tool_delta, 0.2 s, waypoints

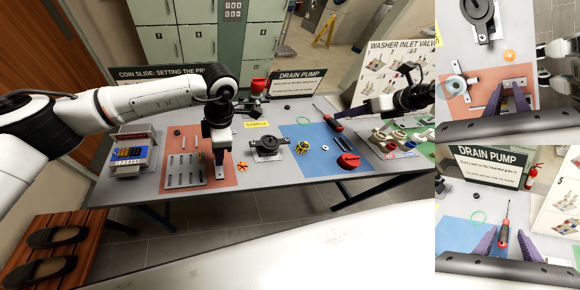R 515 382 457, -10 80 59, 99 0 16, 58. L 3 407 268, 0 100 0, 12 0 -99, 28. Base. Head -13 52. Camera 453, 0 78 62, 100 0 0

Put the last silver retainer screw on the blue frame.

R500500500 L499499511500500501500 B500500500
